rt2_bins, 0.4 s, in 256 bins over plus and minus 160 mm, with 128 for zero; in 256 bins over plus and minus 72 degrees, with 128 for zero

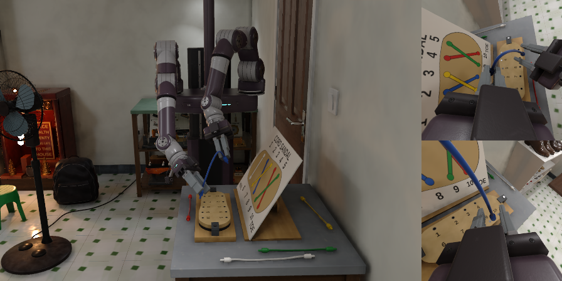R 634 -37 923, 64 57 -51, 77 -53 37, 34. L 556 41 1016, 71 18 -68, -16 -90 -41, 12. Base. Camera 1827 -19 1433, -96 1 -27, 1 100 -1

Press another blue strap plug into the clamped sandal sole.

0 128 128 128 128 128 128 163 128 128 128 128 128 128 254 128 128 128
